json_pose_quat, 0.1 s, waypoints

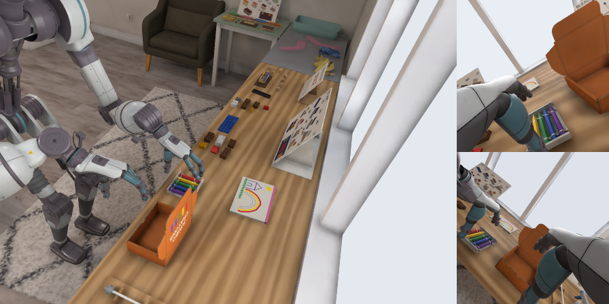R 573 -177 166, 31 1 -95, 93 22 31, 119, tips 21 -13 152, 30 128 154, 6 130 154. L 653 64 81, 23 -5 -97, -97 -3 -22, 119, tips 22 14 152, 30 -129 154, 6 -130 154. Base. Camera 1025 -661 916, -20 73 -66, 93 36 12
{"right": {"position": [0.573, -0.177, 0.166], "rotation": [0.120, 0.616, 0.771, 0.105], "gripper": 0.119, "thumb": [0.021, -0.013, 0.152], "index": [0.030, 0.128, 0.154], "middle": [0.006, 0.130, 0.154]}, "left": {"position": [0.653, 0.064, 0.081], "rotation": [0.061, -0.709, 0.695, -0.099], "gripper": 0.119, "thumb": [0.022, 0.014, 0.152], "index": [0.030, -0.129, 0.154], "middle": [0.006, -0.130, 0.154]}, "base": [0.000, 0.000, 0.000]}

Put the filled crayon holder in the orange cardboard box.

{"right": {"position": [0.573, -0.176, 0.166], "rotation": [0.118, 0.616, 0.772, 0.106], "index": [0.030, 0.130, 0.153], "middle": [0.006, 0.131, 0.154]}, "left": {"position": [0.658, 0.063, 0.072], "rotation": [0.044, -0.712, 0.698, -0.070], "thumb": [0.022, 0.013, 0.153], "index": [0.030, -0.130, 0.154], "middle": [0.006, -0.131, 0.154]}, "base": [0.001, 0.000, 0.001]}
